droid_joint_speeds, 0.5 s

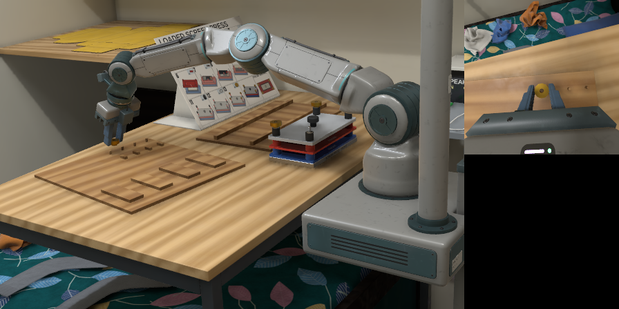R joints 7 69 39 42 -51 56 33, 852 59 887, 40 -7 -91, -14 -99 1, 29. Torso joints 481. Base. Camera -539 1342 1461, 58 -75 -33, -80 -59 -7

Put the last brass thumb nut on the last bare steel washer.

[0.09, -0.74, -0.34, 1.19, 0.00, -0.12, 1.49, 1.00, -0.001, 0.000, 0.000, 0.000]
